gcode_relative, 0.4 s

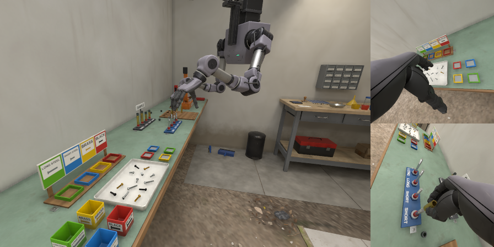R 453 -217 133, 0 0 -100, 87 49 0, 11, tips 15 33 124, 22 59 125, 5 58 125, -12 43 56, -28 40 50. L 593 425 283, 0 0 -100, -100 0 0, 96, tips 15 12 123, 26 -105 124, 5 -106 125, -16 -106 122, -40 -102 103. Base. Camera 854 1198 464, -31 -90 -31, -95 32 2

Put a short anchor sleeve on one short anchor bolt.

T1 G91 G1 X0.6 Y0.6 Z-3.9 A-0.4 B0.3 C0.3 S0.0
T1 M100 (thumb) 0.4 3.4 -1.0
T1 M100 (index) -1.0 -1.2 -0.3
T1 M100 (middle) 0.0 -2.0 -1.1
